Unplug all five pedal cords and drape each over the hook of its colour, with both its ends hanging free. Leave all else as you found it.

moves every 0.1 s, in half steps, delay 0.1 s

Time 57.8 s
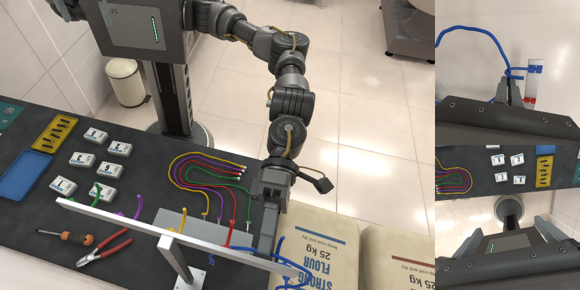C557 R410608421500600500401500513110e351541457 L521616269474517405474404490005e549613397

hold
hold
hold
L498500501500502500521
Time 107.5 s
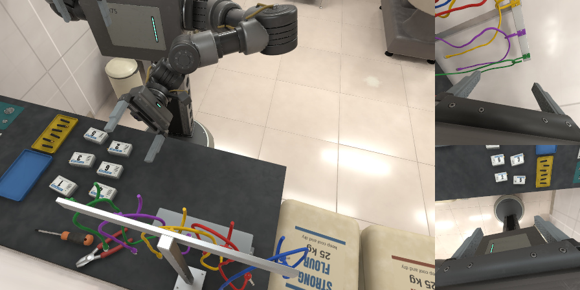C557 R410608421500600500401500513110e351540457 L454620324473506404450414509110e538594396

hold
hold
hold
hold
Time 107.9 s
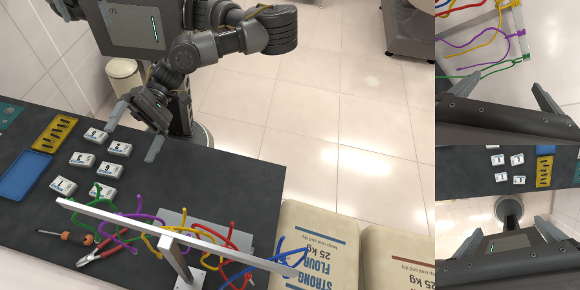C557 R410608421500600500401500513110e351540457 L454620324473506404450414509110e538594396

hold
hold
hold
hold
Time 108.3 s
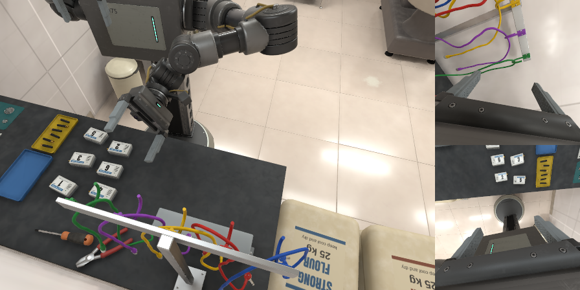C557 R410608421500600500401500513110e351540457 L454620324473506404450414509110e538594396

hold
hold
hold
hold
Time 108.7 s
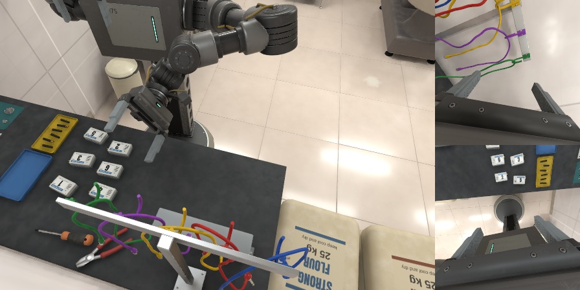C557 R410608421500600500401500513110e351540457 L454620324473506404450414509110e538594396

hold
hold
hold
hold
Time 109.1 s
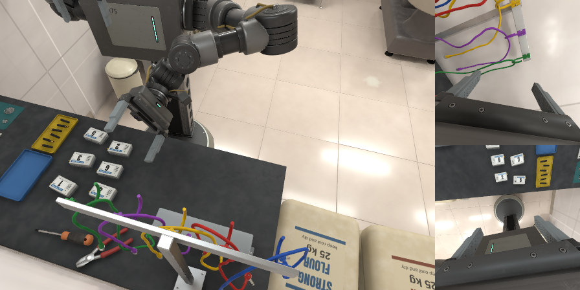C557 R410608421500600500401500513110e351540457 L454620324473506404450414509110e538594396

hold
hold
hold
hold
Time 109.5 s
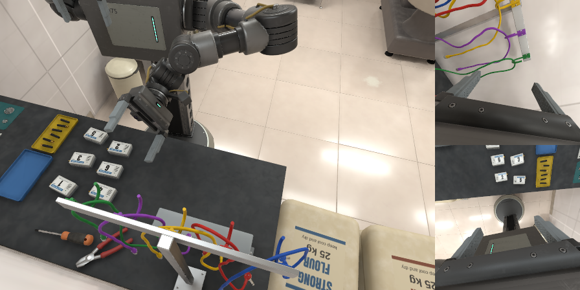C557 R410608421500600500401500513110e351540457 L454620324473506404450414509110e538594396

hold
hold
hold
hold
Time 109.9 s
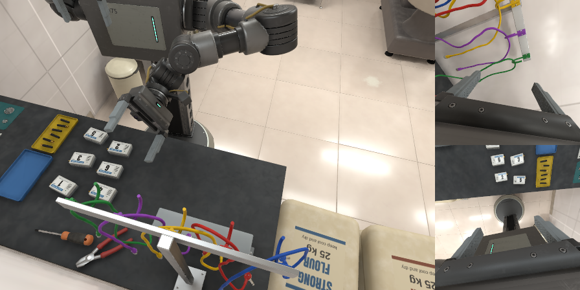C557 R410608421500600500401500513110e351540457 L454620324473506404450414509110e538594396

hold
hold
hold
hold
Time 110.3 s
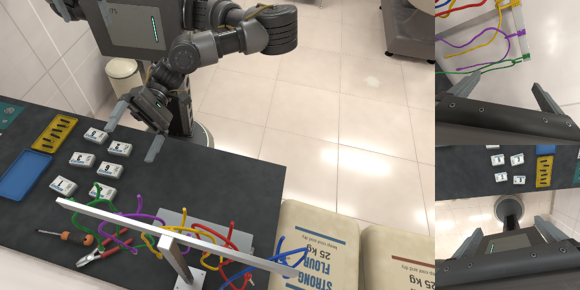C557 R410608421500600500401500513110e351540457 L454620324473506404450414509110e538594396

hold
hold
hold
hold
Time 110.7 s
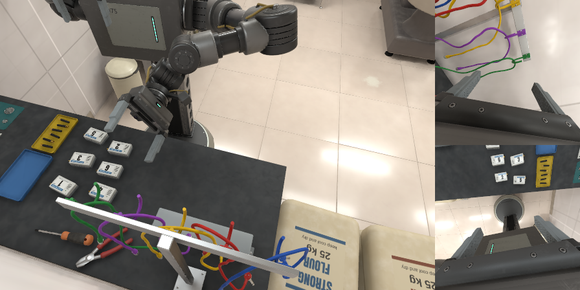C557 R410608421500600500401500513110e351540457 L454620324473506404450414509110e538594396

hold
hold
hold
hold
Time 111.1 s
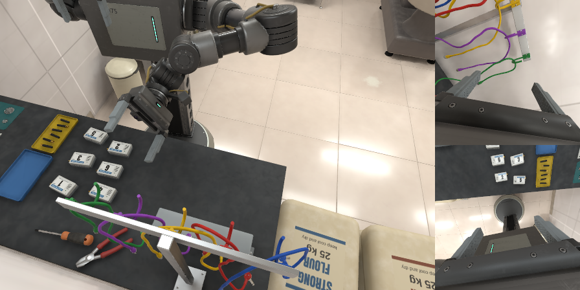C557 R410608421500600500401500513110e351540457 L454620324473506404450414509110e538594396

hold
hold
hold
hold
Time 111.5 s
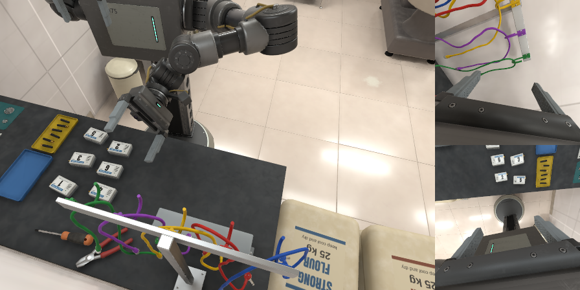C557 R410608421500600500401500513110e351540457 L454620324473506404450414509110e538594396

hold
hold
hold
hold
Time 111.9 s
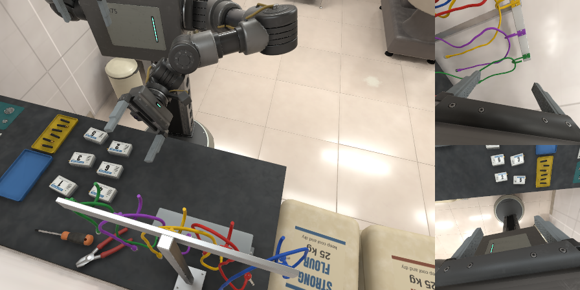C557 R410608421500600500401500513110e351540457 L454620324473506404450414509110e538594396

hold
hold
hold
hold
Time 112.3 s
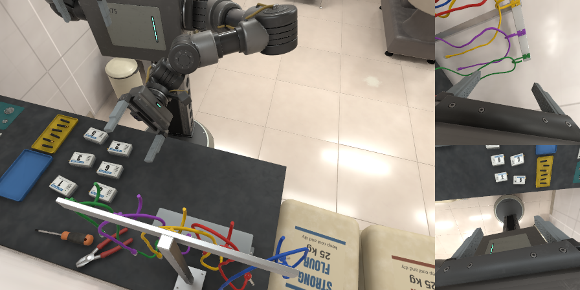C557 R410608421500600500401500513110e351540457 L454620324473506404450414509110e538594396

hold
hold
hold
hold
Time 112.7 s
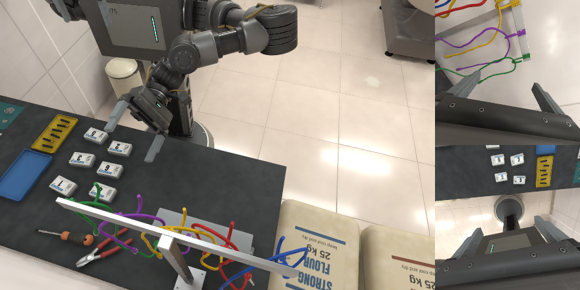C557 R410608421500600500401500513110e351540457 L454620324473506404450414509110e538594396

hold
hold
hold
hold
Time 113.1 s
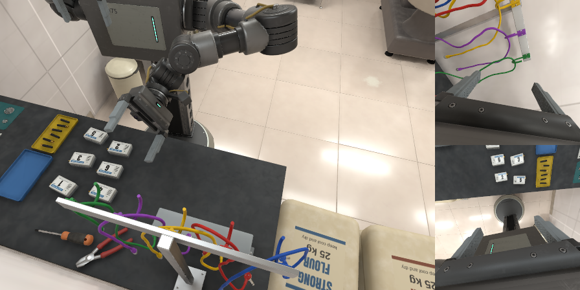C557 R410608421500600500401500513110e351540457 L454620324473506404450414509110e538594396

hold
hold
hold
hold
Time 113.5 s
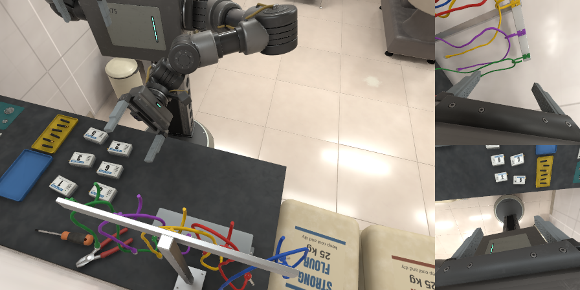C557 R410608421500600500401500513110e351540457 L454620324473506404450414509110e538594396

hold
hold
hold
hold
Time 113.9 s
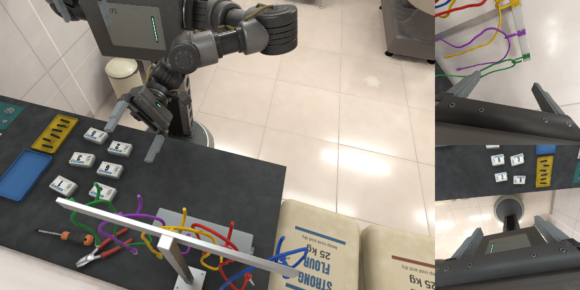C557 R410608421500600500401500513110e351540457 L454620324473506404450414509110e538594396

hold
hold
hold
hold
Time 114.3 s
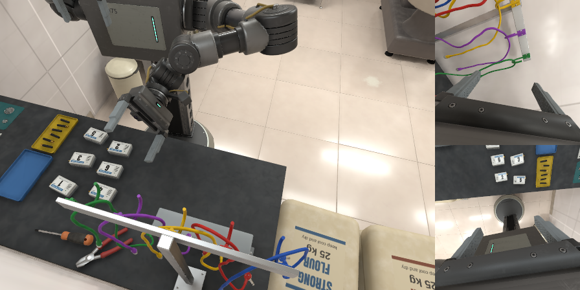C557 R410608421500600500401500513110e351540457 L454620324473506404450414509110e538594396

hold
hold
hold
hold
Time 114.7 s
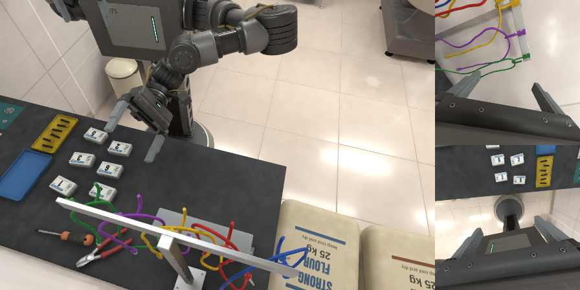C557 R410608421500600500401500513110e351540457 L454620324473506404450414509110e538594396

hold
hold
hold
hold
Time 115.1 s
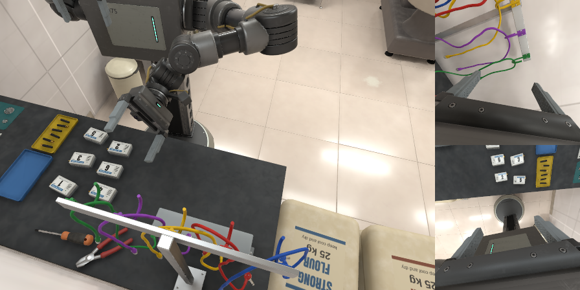C557 R410608421500600500401500513110e351540457 L454620324473506404450414509110e538594396

hold
hold
hold
hold
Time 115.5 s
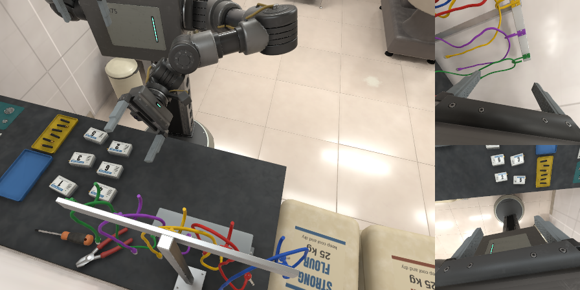C557 R410608421500600500401500513110e351540457 L454620324473506404450414509110e538594396

hold
hold
hold
hold
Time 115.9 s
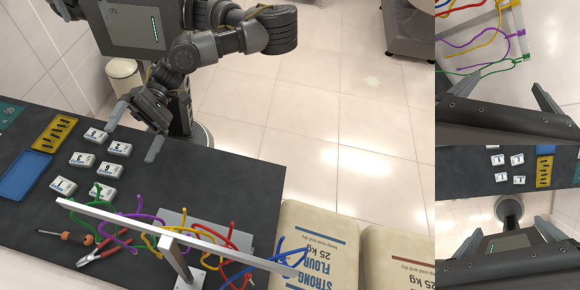C557 R410608421500600500401500513110e351540457 L454620324473506404450414509110e538594396

hold
hold
hold
hold
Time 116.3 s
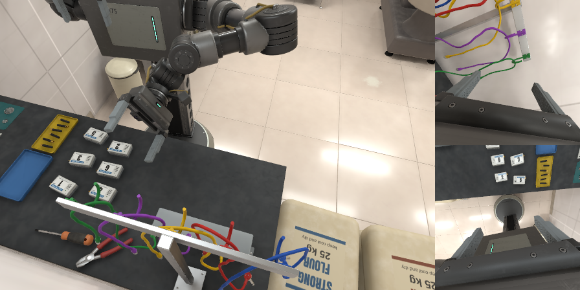C557 R410608421500600500401500513110e351540457 L454620324473506404450414509110e538594396

done
